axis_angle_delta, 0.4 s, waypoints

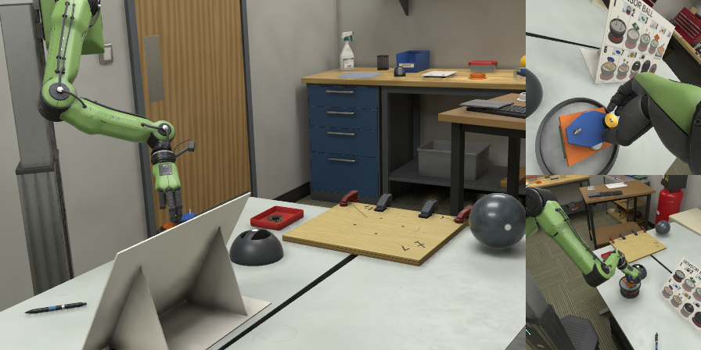R 266 -501 883, 1 -1 -100, -5 -100 1, 32, tips 15 23 124, 24 70 125, 7 70 125, -10 40 66. Base. Camera 134 -2298 1446, 20 95 -25, 97 -22 -5

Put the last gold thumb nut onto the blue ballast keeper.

position: 0.6 0.6 2.5; rotation: -0.52 0.14 0.84 2.9; gripper: 3.6; thumb: 0.0 -0.2 0.0; index: 0.0 0.3 0.1; middle: 0.0 0.2 0.1; ring: 0.0 0.0 0.0
base: 0.0 0.0 0.0
